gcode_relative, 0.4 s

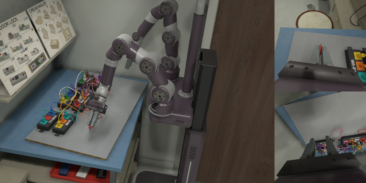R 334 -260 207, 25 -3 -97, 9 100 0, 36. L 411 285 105, 14 70 -70, 98 -19 0, 12. Base. Camera -17 1504 1074, 13 -85 -51, -98 -19 6

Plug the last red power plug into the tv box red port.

T1 G91 G1 X0.3 Y0.1 Z-0.1
T2 G91 G1 X4.3 Y-3.9 Z6.2 A-12.3 B2.2 C9.8 S8.2
